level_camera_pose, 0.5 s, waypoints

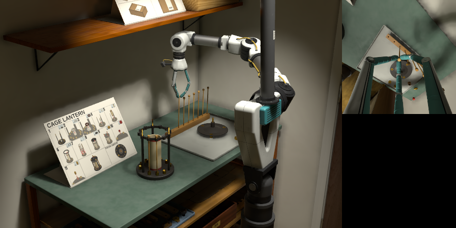R 40 887 2379, 0 100 0, 51 0 86, 6, tips 0 -8 199, 9 5 199, -9 5 199. Base. Camera 1108, 0 38 92, 100 0 0
R510722845500600500551500586006t500500500i500500500m500500500 B500500500

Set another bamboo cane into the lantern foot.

R513712820500600500551500586000t500511496i485491494m516491494
